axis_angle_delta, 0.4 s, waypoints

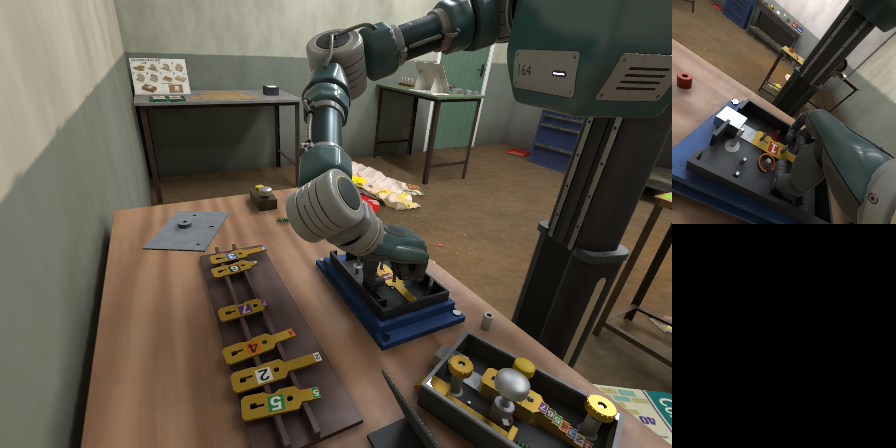R 317 76 20, -18 -14 -98, -94 -27 21, 20, tips 16 23 107, 17 71 107, 6 44 68, -10 41 61, -22 41 55. Base. Camera 508 532 361, -17 -88 -45, -98 17 4

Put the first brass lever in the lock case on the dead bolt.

position: 0.2 0.3 2.3; rotation: 0.03 -0.09 -1.00 1.7; gripper: 1.3; thumb: 0.1 0.5 0.0; index: 0.1 -0.5 0.1; middle: 0.0 -0.1 0.6; ring: 0.0 -0.1 0.5; little: 0.1 -0.2 0.5
base: 0.0 0.0 0.0
